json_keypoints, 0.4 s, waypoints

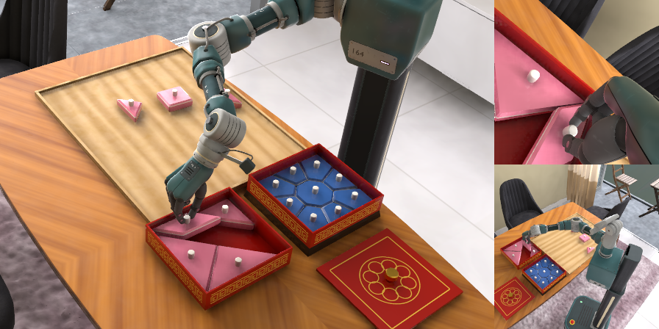R 705 -129 806, 1 -1 -100, 96 -28 1, 3, tips 16 34 124, 16 59 125, 6 45 62, -10 42 56, -22 42 51. Base. Camera 1622 486 1909, -68 -35 -65, -53 84 9
{"arm": {"points": [704.6, -128.1, 926.2, 694.2, -125.6, 806.2, 716.5, -132.2, 806.3], "thumb": [15.6, 33.7, 123.9], "index": [16.0, 58.9, 125.1], "middle": [6.1, 45.0, 62.2], "ring": [-10.4, 42.0, 56.2], "little": [-21.9, 41.8, 50.7]}, "base": [0.0, 0.0, 0.000]}

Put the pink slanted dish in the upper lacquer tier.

{"arm": {"points": [703.8, -128.2, 911.9, 694.9, -126.0, 791.8, 714.5, -131.8, 792.0], "thumb": [16.2, 40.3, 122.1], "index": [16.9, 53.0, 123.2], "middle": [6.1, 45.0, 62.1], "ring": [-10.5, 41.9, 56.8], "little": [-21.4, 41.8, 50.5]}, "base": [0.0, 0.1, 0.000]}
